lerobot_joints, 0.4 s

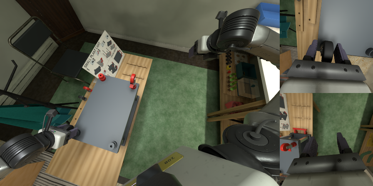R joints 44 86 -25 138 -103 99 76, 369 -416 529, 37 -21 -91, -49 -87 0, 58. L joints 105 73 -124 138 70 -55 -156, 375 275 367, 24 -24 -94, -70 -71 0, 50. Torso joints 510. Base. Head -29 69. Camera 209 -27 873, 32 -17 -93, -48 -88 0
{"right_j1.pos": 43.5, "right_j2.pos": 86.1, "right_j3.pos": -25.3, "right_j4.pos": 137.9, "right_j5.pos": -103.0, "right_j6.pos": 99.4, "right_j7.pos": 75.9, "right_grip.pos": 61, "left_j1.pos": 105.4, "left_j2.pos": 73.1, "left_j3.pos": -124.1, "left_j4.pos": 137.8, "left_j5.pos": 70.1, "left_j6.pos": -55.3, "left_j7.pos": -155.8, "left_grip.pos": 54, "t1.pos": 509.7, "forward.pos": 0.0, "left.pos": 0.0, "turn_left.pos": 0.0, "pan.pos": -28.5, "tilt.pos": 68.8}

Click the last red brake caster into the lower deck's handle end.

{"right_j1.pos": 43.5, "right_j2.pos": 86.2, "right_j3.pos": -25.3, "right_j4.pos": 137.9, "right_j5.pos": -103.0, "right_j6.pos": 99.3, "right_j7.pos": 75.9, "right_grip.pos": 61, "left_j1.pos": 110.5, "left_j2.pos": 77.6, "left_j3.pos": -121.1, "left_j4.pos": 140.4, "left_j5.pos": 77.5, "left_j6.pos": -60.8, "left_j7.pos": -160.1, "left_grip.pos": 54, "t1.pos": 509.8, "forward.pos": 0.0, "left.pos": 0.0, "turn_left.pos": 0.0, "pan.pos": -28.5, "tilt.pos": 68.8}
